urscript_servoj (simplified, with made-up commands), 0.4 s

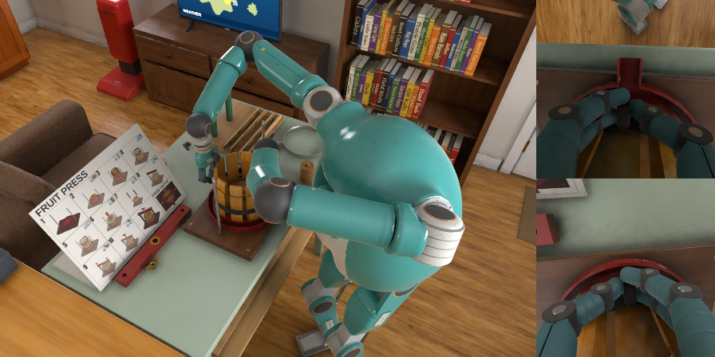R joints 75 96 -82 121 -89 73 3, 338 -391 94, -10 -6 -99, -77 -62 11, 1, tips 0 -9 145, 12 3 145, -12 15 147. L joints 117 -4 -92 89 -76 62 150, 194 -221 92, -11 -6 -99, 78 62 -12, 2, tips 0 11 145, 12 -4 145, -12 -12 147. Torso joints 474. Base. Camera 554 621 1129, -27 -65 -71, -93 38 0
right: servoj([1.3163, 1.6685, -1.4333, 2.1056, -1.5458, 1.2749, 0.0540])
right: rq_move(253)
right: set_thumb([0.000, -0.009, 0.145])
right: set_index([0.012, 0.003, 0.145])
right: set_middle([-0.012, 0.015, 0.147])
left: servoj([2.0401, -0.0760, -1.5983, 1.5500, -1.3282, 1.0758, 2.6228])
left: rq_move(251)
left: set_thumb([0.000, 0.011, 0.145])
left: set_index([0.012, -0.004, 0.145])
left: set_middle([-0.012, -0.012, 0.147])
set_torso([0.474])
set_base([0.000, 0.000, 0.0000])

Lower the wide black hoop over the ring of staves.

right: servoj([1.3139, 1.6652, -1.4328, 2.0924, -1.5386, 1.2750, 0.0471])
right: rq_move(255)
right: set_thumb([0.000, -0.008, 0.145])
right: set_index([0.012, 0.003, 0.146])
right: set_middle([-0.012, 0.014, 0.147])
left: servoj([2.0430, -0.0693, -1.5995, 1.5638, -1.3349, 1.0680, 2.6377])
left: rq_move(255)
left: set_thumb([0.000, 0.010, 0.145])
left: set_index([0.012, -0.005, 0.146])
left: set_middle([-0.012, -0.011, 0.147])
